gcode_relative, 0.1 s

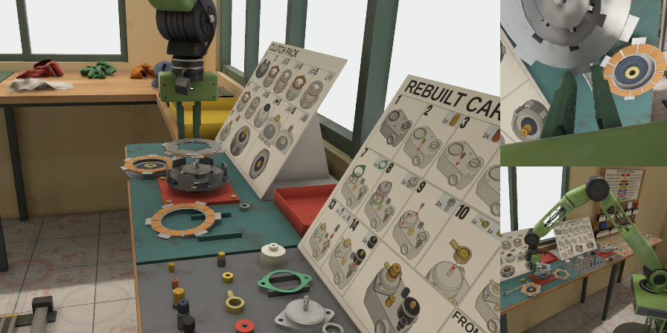R 854 142 888, 0 -1 -100, -77 63 -1, 19. Base. Camera 185 -480 1154, 77 54 -33, 58 -81 4

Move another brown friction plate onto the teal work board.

G91 G1 X2.2 Y8.1 Z0.2 A-0.1 B0.2 C-0.5 S0.0
